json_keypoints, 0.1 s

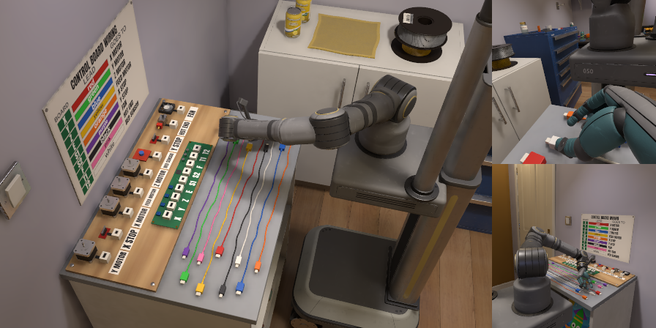R 371 -14 897, 1 -77 -64, -100 -1 0, 11, tips 12 22 105, 13 56 105, 5 37 62. Base. Camera 173 1101 1960, 17 -65 -74, -97 -26 0
{"arm": {"points": [370.0, 78.2, 974.0, 387.0, -13.9, 897.4, 355.7, -14.4, 897.4], "thumb": [12.4, 22.4, 104.5], "index": [12.9, 56.0, 105.4], "middle": [5.5, 36.7, 62.4]}, "base": [0.0, 0.0, 0.000]}

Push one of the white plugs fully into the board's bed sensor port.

{"arm": {"points": [372.9, 66.4, 956.1, 388.9, -25.2, 878.6, 357.5, -25.4, 878.7], "thumb": [12.5, 22.2, 104.5], "index": [12.8, 57.1, 105.1]}, "base": [0.1, -0.1, 0.000]}
